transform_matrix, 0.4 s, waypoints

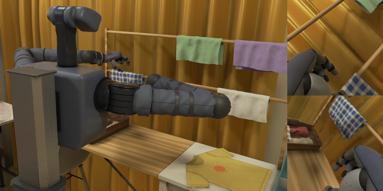R 461 -101 243, 21 16 -97, 76 60 26, 20, tips 15 23 124, 15 71 125, 6 43 74, -10 40 66, -21 39 59. L 629 106 390, 63 -34 -70, -53 46 -71, 20, tips 15 -23 124, 16 -71 125, 6 -43 74, -10 -40 66, -22 -39 59. Base. Camera -715 -689 680, 86 43 -28, 46 -89 4
right matrix: -0.622 0.756 0.206 0.461 0.783 0.600 0.162 -0.101 -0.002 0.262 -0.965 0.243; gripper: 0.020; thumb: 0.015 0.023 0.124; index: 0.015 0.071 0.125; middle: 0.006 0.043 0.074; ring: -0.010 0.040 0.066; little: -0.021 0.039 0.059
left matrix: -0.567 -0.534 0.627 0.629 -0.817 0.465 -0.342 0.106 -0.109 -0.706 -0.700 0.390; gripper: 0.020; thumb: 0.015 -0.023 0.124; index: 0.016 -0.071 0.125; middle: 0.006 -0.043 0.074; ring: -0.010 -0.040 0.066; little: -0.022 -0.039 0.059
base: 0.000 0.000 0.000

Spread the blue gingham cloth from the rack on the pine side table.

right matrix: -0.608 0.769 0.199 0.463 0.794 0.585 0.165 -0.098 0.010 0.258 -0.966 0.246; gripper: 0.019; little: -0.022 0.039 0.059
left matrix: -0.403 -0.816 0.414 0.599 -0.911 0.400 -0.100 0.149 -0.084 -0.417 -0.905 0.343; index: 0.015 -0.072 0.125
